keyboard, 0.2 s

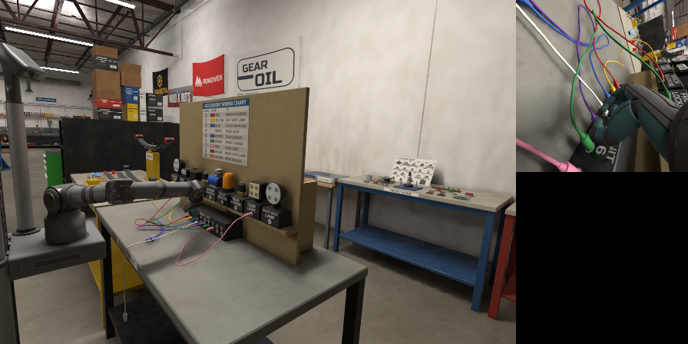R -281 444 1276, 31 93 20, -64 5 76, 6, tips 15 25 89, 15 51 91, 5 37 62. Base. Camera 1383, 1 15 99, 100 -4 0

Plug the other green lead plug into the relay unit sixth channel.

> a27 f2 w29 i2 j2 thumb 0 -1 1 index -1 2 0
